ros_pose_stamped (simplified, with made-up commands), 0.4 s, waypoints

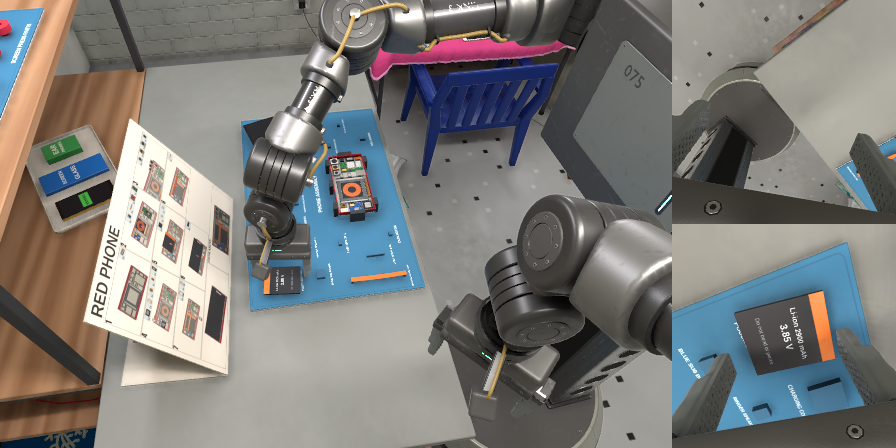R 609 -137 48, 0 0 -100, 98 -22 0, 80. L 402 190 245, 0 0 -100, 59 -81 0, 110. Base. Camera 623 349 836, -14 -58 -80, -97 23 0
right_pose: {position: {x: 0.6086, y: -0.1368, z: 0.0482}, orientation: {x: -0.780, y: -0.626, z: 0.001, w: 0.000}}
right_gripper: {position: 0.0796}
left_pose: {position: {x: 0.4018, y: 0.1899, z: 0.2446}, orientation: {x: -0.951, y: -0.308, z: -0.001, w: 0.001}}
left_gripper: {position: 0.1100}
base: {forward: 0.0000, left: 0.0000, turn_left: 0.000}

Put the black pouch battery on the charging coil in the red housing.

right_pose: {position: {x: 0.6121, y: -0.1334, z: 0.0434}, orientation: {x: -0.772, y: -0.636, z: 0.000, w: -0.002}}
left_pose: {position: {x: 0.4016, y: 0.1894, z: 0.2447}, orientation: {x: -0.951, y: -0.308, z: -0.001, w: 0.001}}
